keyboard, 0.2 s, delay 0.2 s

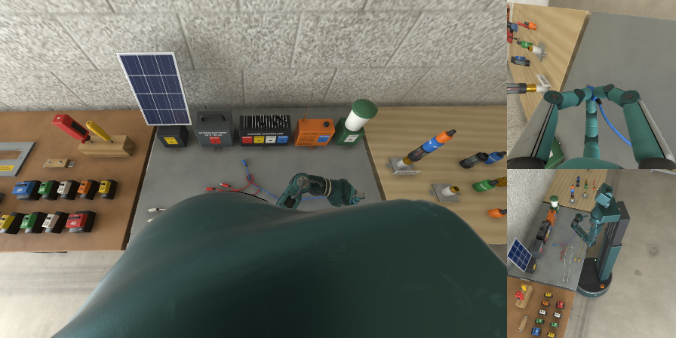R 368 682 197, 72 68 -9, -68 73 8, 4, tips 0 -8 150, 11 6 150, -9 5 151. Base. Head -25 64. Camera 752, 0 90 44, 100 0 0

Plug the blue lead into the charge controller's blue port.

> a24 w31 q5 z8 middle 0 1 0
